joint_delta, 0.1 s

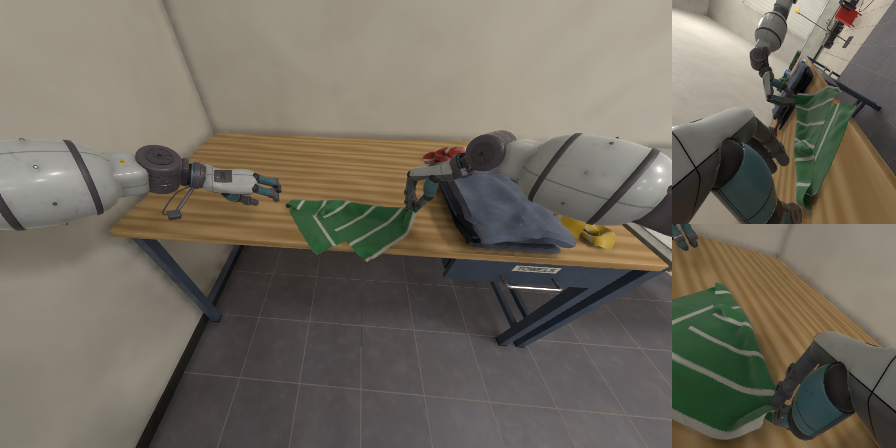R joints 111 53 -86 95 90 -48 2, 802 -189 867, -8 11 -99, 76 64 0, 0, tips 21 47 153, 32 64 155, 5 58 153. L joints 129 70 -114 105 -28 25 75, 745 269 905, 52 -27 -81, -6 94 -34, 52, tips 22 -22 153, 30 -94 154, 6 -94 154. Torso joints 375. Base. Head 5 45. Camera 235 7 1327, 70 6 -71, 9 -100 0

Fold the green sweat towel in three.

R500500500500500500500501t504531487i496480491m502492496 L511534485559494418542499t500500500i500500500m500500500 B500500500
